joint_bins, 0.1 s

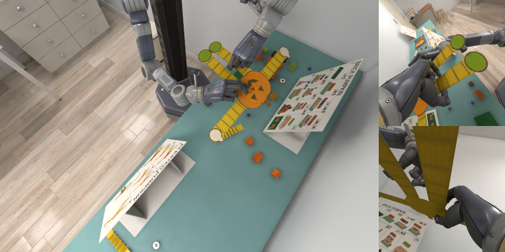R joints 15 41 -21 71 115 -41 -75, 663 -38 328, 53 81 -27, 28 13 95, 31, tips 15 23 124, 24 69 125, 6 69 125, -10 40 66, -22 39 60. L joints 12 88 -48 60 86 -94 -20, 554 6 342, -12 -3 -99, -36 93 2, 24, tips 17 -20 107, 17 -73 108, 6 -45 63, -10 -43 56, -22 -42 51. Torso joints 556. Base. Camera 910 -362 920, -35 14 -93, 47 88 -4

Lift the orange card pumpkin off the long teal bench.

128 128 128 128 128 129 128 60 128 128 128 128 127 128 128 127 128 128 128 128 128 128 128 128 128 128 128 128 128 128 23 128 128 128 128 128 128 128 128 128 128 128 128 128 128 128 128 128 128 128
